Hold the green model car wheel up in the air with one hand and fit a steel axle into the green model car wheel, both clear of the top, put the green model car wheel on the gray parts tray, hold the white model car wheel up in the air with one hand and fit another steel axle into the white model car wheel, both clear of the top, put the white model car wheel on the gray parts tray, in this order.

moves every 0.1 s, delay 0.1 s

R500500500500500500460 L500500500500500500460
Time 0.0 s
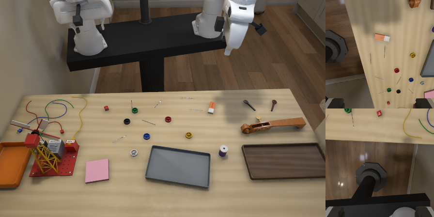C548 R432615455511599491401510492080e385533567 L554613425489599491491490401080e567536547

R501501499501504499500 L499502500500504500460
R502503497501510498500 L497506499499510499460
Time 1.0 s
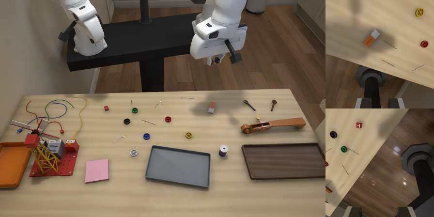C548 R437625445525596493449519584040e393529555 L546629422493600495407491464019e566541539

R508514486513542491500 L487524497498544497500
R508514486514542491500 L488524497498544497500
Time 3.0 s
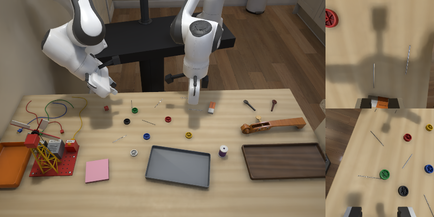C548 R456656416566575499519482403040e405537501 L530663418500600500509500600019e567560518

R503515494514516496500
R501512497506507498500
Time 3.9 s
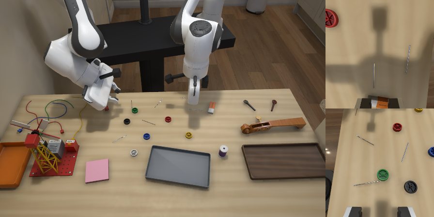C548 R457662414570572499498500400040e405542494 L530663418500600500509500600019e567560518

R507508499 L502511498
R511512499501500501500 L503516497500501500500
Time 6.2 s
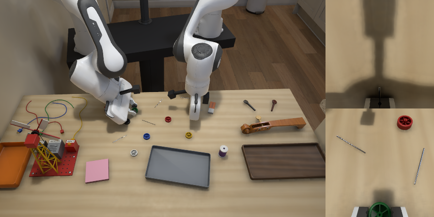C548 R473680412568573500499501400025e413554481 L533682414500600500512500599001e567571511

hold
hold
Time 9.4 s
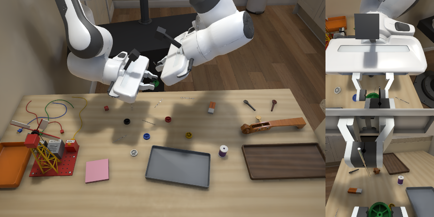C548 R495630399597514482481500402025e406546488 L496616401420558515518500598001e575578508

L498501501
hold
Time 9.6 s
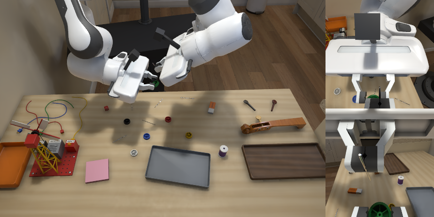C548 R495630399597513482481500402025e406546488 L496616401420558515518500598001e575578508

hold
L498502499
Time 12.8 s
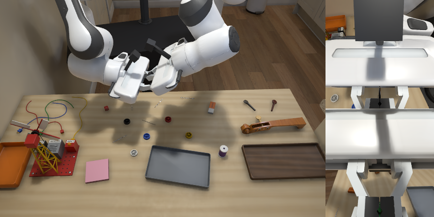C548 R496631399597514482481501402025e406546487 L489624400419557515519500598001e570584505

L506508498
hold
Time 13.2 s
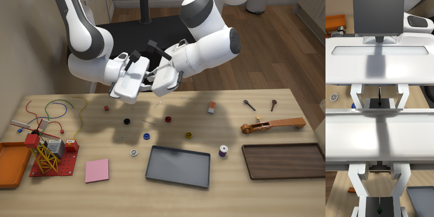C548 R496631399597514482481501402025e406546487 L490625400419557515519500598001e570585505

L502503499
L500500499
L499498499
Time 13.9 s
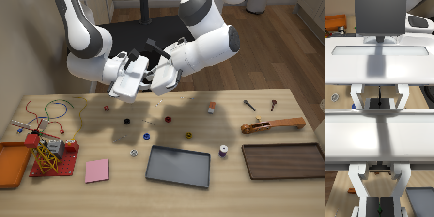C548 R495630398597513481481500402025e406546488 L489624399420557515518500598001e570585505

hold
L499498501
hold
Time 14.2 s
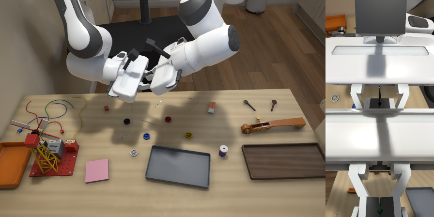C548 R495630398597513481481500402025e406546488 L489623399420558515518500598001e569585505

hold
L500500500500500500517
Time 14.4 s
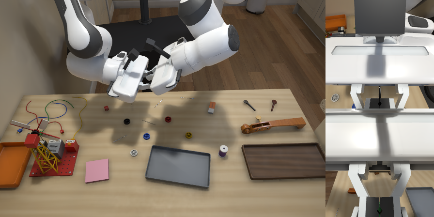C548 R495630399597513482481500402025e406546488 L489623399420558515518500598001e569584505

L501502500
hold
hold
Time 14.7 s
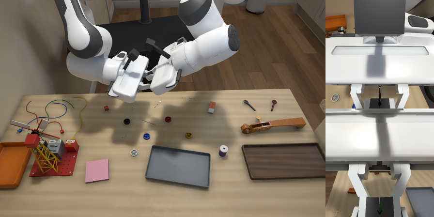C548 R495630399597513482481500402025e406546488 L489624400420558515518500598001e569584505

L501500500
hold
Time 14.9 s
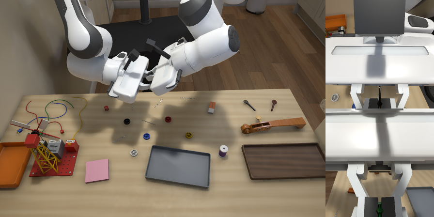C548 R495630399597514482481500402025e406546488 L489624399420558515518500598013e570585505

hold
hold
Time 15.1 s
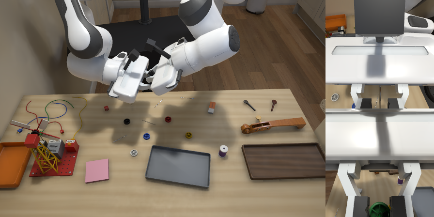C548 R495630399597514482481500402025e406546488 L489624399420558515518500598018e570584505

L504498499
L509495498
L517494499500500498500
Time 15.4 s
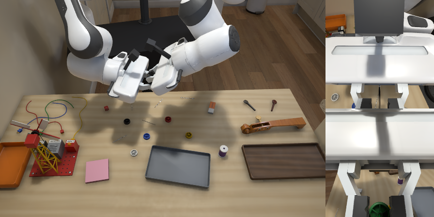C548 R495630399597514482481500402025e406546488 L490624399420558515518500598018e570584505

R500501499500500501500 L521497502499500496500
R501505494500500503500 L522509508498500491500
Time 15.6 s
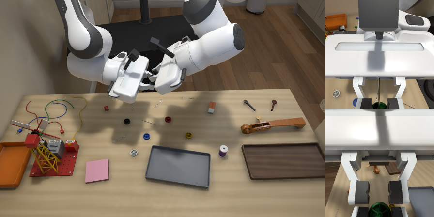C548 R495630399597514482481500402025e406546488 L492623399420558515518500598018e571583506

R502511487501500505500 L521523515498499486500
R502521475503501508500 L520532519498499483500
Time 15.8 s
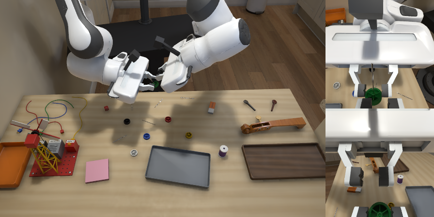C548 R495631398597516482481500402025e406547487 L498624401424563514518500598018e574579508

R502528465503502512500 L521534521497499481500
R503533460503503515500 L521535521497499481500
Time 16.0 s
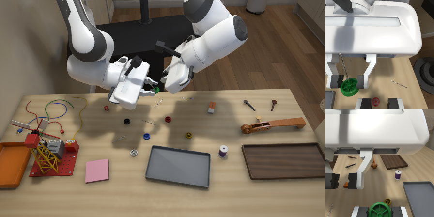C548 R496635393596521482481501402025e408550484 L502631405432572512517499599018e577573510

R503534458504504516500 L520534522497499481500
R504534457504504516500 L520535521497499481500
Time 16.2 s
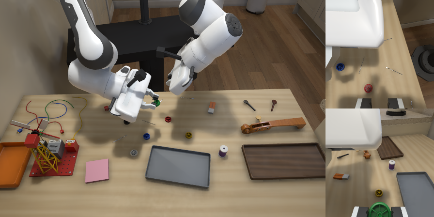C548 R497642384593532482481501402025e411556478 L507638410443581510516499599018e577567514

R503535457503503515500 L520535522497499481500
R503535457502504515500 L520535522496499481500
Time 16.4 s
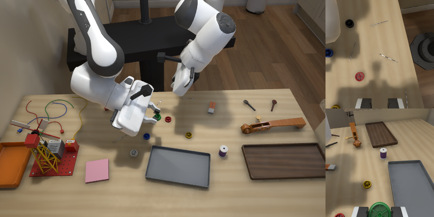C548 R498650374588544482479502402025e416564474 L511646415455589508515498599018e576563516

R503535458502504515500 L520534521496499481500
R504533462502503513500 L519535522497499481500
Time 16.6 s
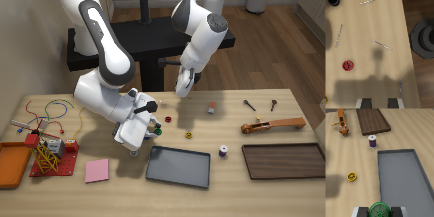C548 R498658365582554481477502403025e421574470 L516654420467594506513499599018e574559519

R502533468502503511500 L518534521497499481500
R502531480500503507500 L515532518497499484500
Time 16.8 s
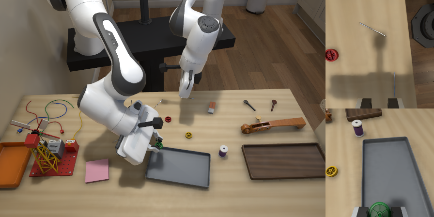C548 R499665357575563482475501403025e426586467 L520662425480598504512499599018e571557520

R502528491499502503500 L512529514497499488500
R501521497 L508521508498500492500
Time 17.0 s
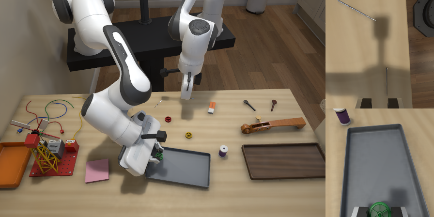C548 R500672352571568481474501403025e429597466 L524669429492600502511499599018e568556521

R500515499 L502513503
R500507500
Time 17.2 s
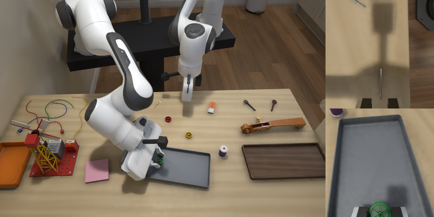C548 R500677351570569480473500404025e430602465 L526674431499600500511500599018e566557520

R500503500 L500502500
hold
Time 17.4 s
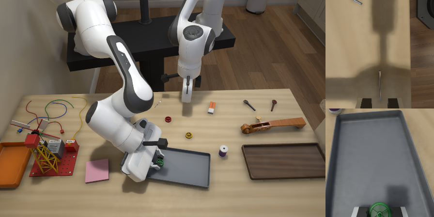C548 R500679351570568480473500404025e430603465 L526675431499600500511500599018e566558520

hold
hold
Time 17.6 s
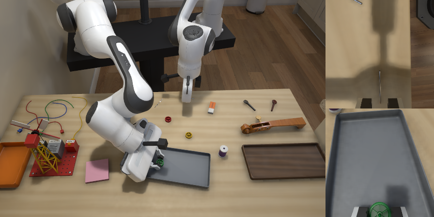C548 R500679351570568480473500404025e430603465 L526675431499600500511500599018e566558520

hold
R500500500500499500515
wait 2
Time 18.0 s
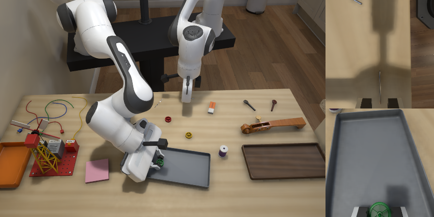C548 R500679351570568480473500404025e430604465 L526675431499600500511500599018e566558520

hold
hold
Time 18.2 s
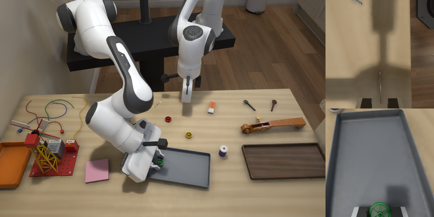C548 R500679351570568481474500404025e430604465 L526675431499600500511500599018e566558520

hold
hold
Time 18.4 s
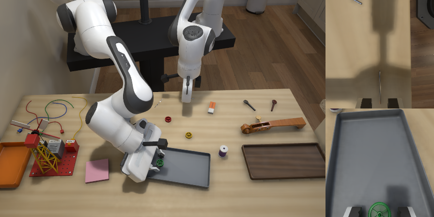C548 R500679351570568481474500404040e430604465 L526675431499600500511500599018e566558520

hold
R497497501
R494493502
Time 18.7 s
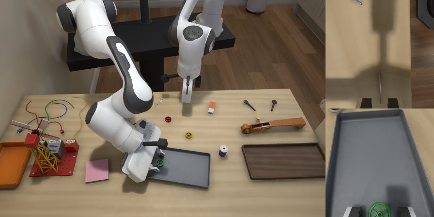C548 R500679351570568481474500404040e430604465 L526675431499600500511500599018e566558520

R490485502
R487480504500501500500
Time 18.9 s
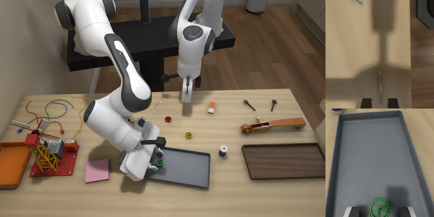C548 R498677352570568480474500404040e429601465 L526675431499600500511500599018e566558520

R481474507501503501500
R477473512501506502500
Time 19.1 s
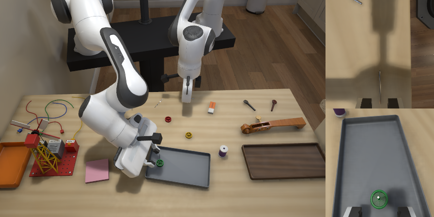C548 R495672352570568479472499404040e428594465 L526675431499600500511500599018e566558520

R468478517501510503500
R460487522502512503500
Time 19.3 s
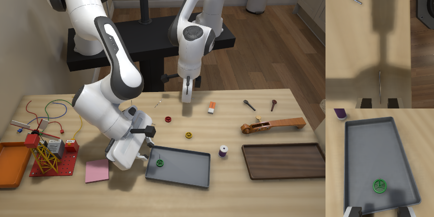C548 R489666355568569475466499406040e426584467 L526675431499600500511500599018e566558520

R458496522502512503500
R465503520502511503500
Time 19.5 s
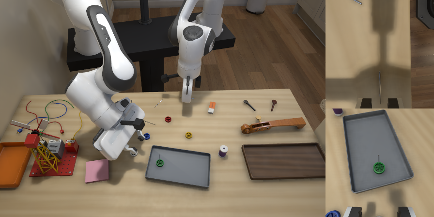C548 R480664360564570469457499410040e423574471 L526675431499600500511500599018e566558520

R478514513502507502500e499492504
R489523506502503501500
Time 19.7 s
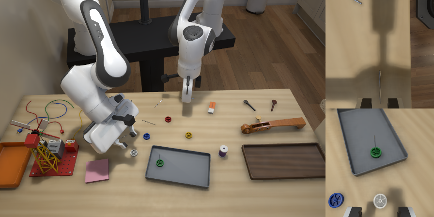C548 R473665364560571465450499413040e420567473 L526675431499600500511500599018e566558520

R497524502
R499516500
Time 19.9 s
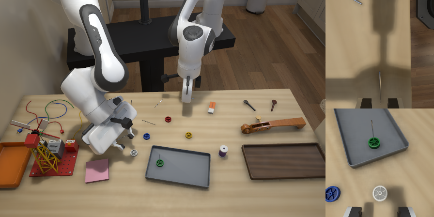C548 R471669364560572465449500414040e421568473 L526675431499600500511500599018e566558520

R499507500
R500503501500500500500
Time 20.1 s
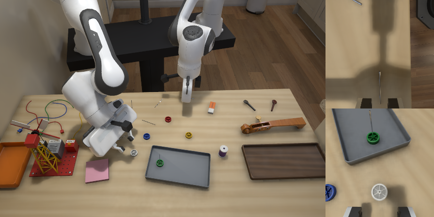C548 R471673364560572465449500414040e421571471 L525675431499600500511500599018e566558520

hold
L500500500
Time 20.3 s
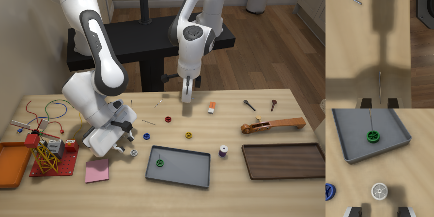C548 R471673364560572465449500414040e421571471 L526675431499600500511500599018e566558520

hold
R502502499 L500502500
R505505497 L500506500
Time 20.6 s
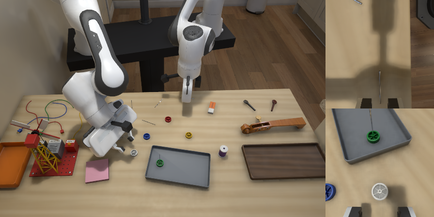C548 R471673364559572465449500414040e421571471 L526675431499600500511500599018e566558520

R508510495 L499511500
R510512493 L499513500
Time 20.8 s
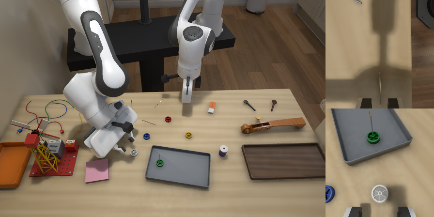C548 R472674364560572465449500414040e421572471 L526676431499600500511500599018e566558519

R509511494 L499512500
R508509495 L500510501
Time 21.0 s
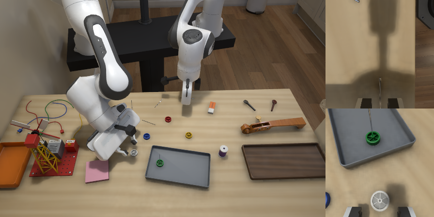C548 R474677362559572465449500414040e423575470 L525679431499600500511500599018e566560518

R505505497 L499506500
R503503499 L500503500
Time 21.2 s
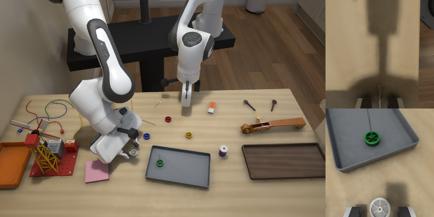C548 R476679361560572465449500414040e424578469 L525681431499600500511500599018e565561517

R500500500500500500500 L500500500
hold
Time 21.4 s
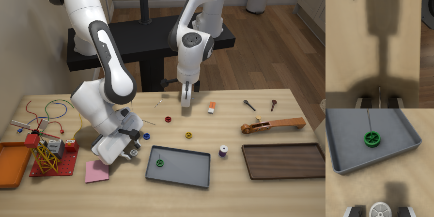C548 R477680361559572465449500414040e424579469 L525682431499600500511500599018e565561517

hold
hold
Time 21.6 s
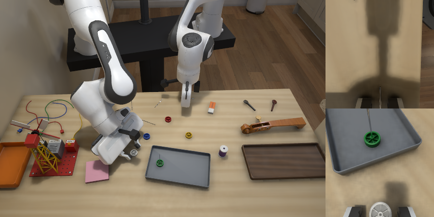C548 R477680361559573465449500414040e424579469 L525682431499600500511500599018e565561517

hold
R500500500500500500460 L500500500500500500482
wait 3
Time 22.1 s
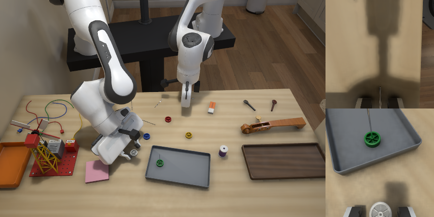C548 R477680361559572465449500414040e424579469 L525682431499600500511500599017e565561517

hold
hold
